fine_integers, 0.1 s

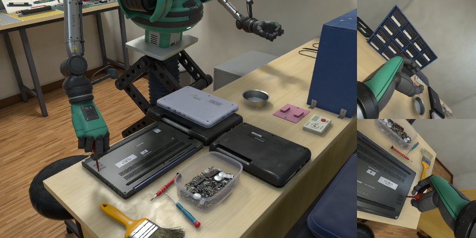R 210 -648 89, -23 -5 -97, 92 -32 -21, 9, tips 15 33 124, 24 58 125, 6 56 125, -10 43 56, -22 42 51. L 363 212 207, 37 -93 -2, -93 -36 -3, 42, tips 15 -18 124, 23 -75 126, 6 -75 125, -10 -40 66, -21 -39 60. Base. Camera 765 -1092 584, -47 72 -51, 84 54 -2
20968,-64808,8853,-24570,-17655,3325,938,1534,3277,12425,2428,5833,12474,552,5597,12451,-984,4349,5584,-2158,4229,5051,36285,21194,20674,14868,-10487,14895,4179,1450,-1808,12449,2322,-7485,12555,588,-7489,12541,-1017,-4044,6612,-2140,-3876,5964,0,0,0

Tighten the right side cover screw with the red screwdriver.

21034,-64781,8535,-24624,-17511,3187,57,1768,4915,11910,2242,5012,12178,603,5197,12274,-994,4358,5571,-2118,4236,5049,36320,21126,20671,14873,-10494,14887,4202,1455,-1816,12451,2321,-7490,12553,586,-7495,12537,-1022,-4052,6563,-2108,-3878,5962,3,3,3
